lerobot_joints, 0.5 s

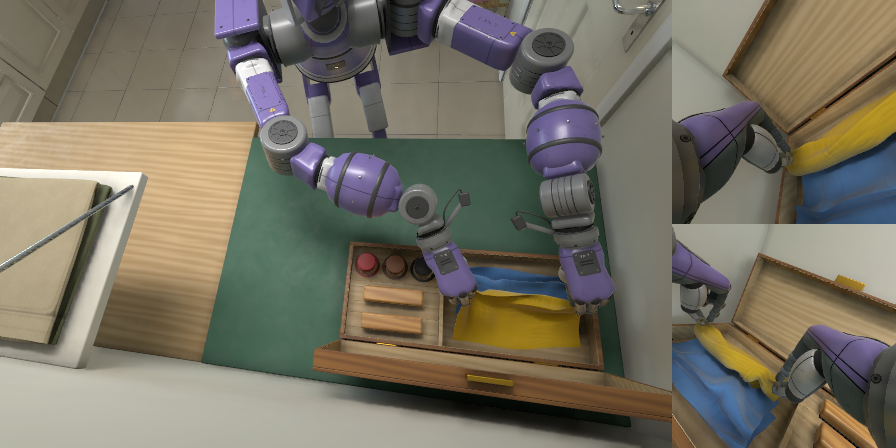R joints 129 -8 -98 52 -138 47 -98, 736 183 85, 36 24 -90, 92 8 39, 1, tips 16 29 124, 18 44 123, 6 45 63, -10 43 56. L joints 125 48 -89 64 54 -35 28, 786 373 84, 40 18 -90, -92 7 -39, 0, tips 15 -39 123, 16 -53 124, 7 -45 63, -10 -43 56. Torso joints 247. Base. Camera 829 30 838, -37 -11 -92, 13 98 -17
{"right_j1.pos": 129.1, "right_j2.pos": -7.9, "right_j3.pos": -98.4, "right_j4.pos": 52.4, "right_j5.pos": -138.5, "right_j6.pos": 47.3, "right_j7.pos": -98.1, "right_grip.pos": 1, "right_thumb_x.pos": 15.6, "right_thumb_y.pos": 28.8, "right_thumb_z.pos": 124.3, "right_index_x.pos": 17.8, "right_index_y.pos": 44.1, "right_index_z.pos": 123.2, "right_middle_x.pos": 6.4, "right_middle_y.pos": 44.7, "right_middle_z.pos": 63.0, "right_ring_x.pos": -10.1, "right_ring_y.pos": 43.3, "right_ring_z.pos": 55.9, "left_j1.pos": 125.3, "left_j2.pos": 48.4, "left_j3.pos": -89.4, "left_j4.pos": 63.6, "left_j5.pos": 54.3, "left_j6.pos": -34.6, "left_j7.pos": 27.9, "left_grip.pos": 0, "left_thumb_x.pos": 15.4, "left_thumb_y.pos": -38.8, "left_thumb_z.pos": 123.3, "left_index_x.pos": 16.5, "left_index_y.pos": -53.3, "left_index_z.pos": 124.4, "left_middle_x.pos": 6.6, "left_middle_y.pos": -44.7, "left_middle_z.pos": 62.9, "left_ring_x.pos": -9.8, "left_ring_y.pos": -42.6, "left_ring_z.pos": 55.9, "t1.pos": 247.1, "forward.pos": 0.0, "left.pos": 0.0, "turn_left.pos": 0.0}

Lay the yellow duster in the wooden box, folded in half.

{"right_j1.pos": 126.6, "right_j2.pos": -8.0, "right_j3.pos": -92.9, "right_j4.pos": 55.0, "right_j5.pos": -133.3, "right_j6.pos": 54.3, "right_j7.pos": -103.6, "right_grip.pos": 0, "right_thumb_x.pos": 16.6, "right_thumb_y.pos": 46.4, "right_thumb_z.pos": 119.3, "right_index_x.pos": 21.0, "right_index_y.pos": 30.2, "right_index_z.pos": 116.4, "right_middle_x.pos": 6.4, "right_middle_y.pos": 44.2, "right_middle_z.pos": 63.4, "right_ring_x.pos": -10.0, "right_ring_y.pos": 43.0, "right_ring_z.pos": 55.8, "left_j1.pos": 126.1, "left_j2.pos": 51.2, "left_j3.pos": -90.5, "left_j4.pos": 66.9, "left_j5.pos": 61.4, "left_j6.pos": -41.7, "left_j7.pos": 21.7, "left_grip.pos": 0, "left_thumb_x.pos": 16.9, "left_thumb_y.pos": -52.1, "left_thumb_z.pos": 118.3, "left_index_x.pos": 18.7, "left_index_y.pos": -41.2, "left_index_z.pos": 119.0, "left_middle_x.pos": 6.6, "left_middle_y.pos": -44.2, "left_middle_z.pos": 63.4, "left_ring_x.pos": -9.8, "left_ring_y.pos": -41.9, "left_ring_z.pos": 56.4, "t1.pos": 247.0, "forward.pos": -0.1, "left.pos": 0.2, "turn_left.pos": 0.0}
